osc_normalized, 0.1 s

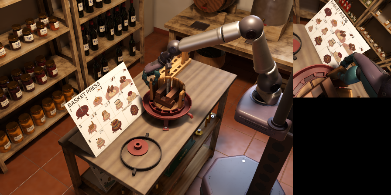R 561 305 193, -2 -1 -100, 85 53 -2, 9, tips 16 36 123, 23 61 125, 6 60 125, -10 43 56, -22 42 51. Base. Camera -141 1279 1119, 46 -61 -65, -80 -60 0

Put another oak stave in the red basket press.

[-0.001, 0.000, -0.019, 0.000, 0.000, 0.014, 0.99, 0.000, 0.000, 0.000, 0.000, 0.000, 0.000, 0.000, 0.000, 0.000, 0.000, 0.000, 0.000, 0.000, 0.000, 0.000, 0.000, 0.000, 0.000]
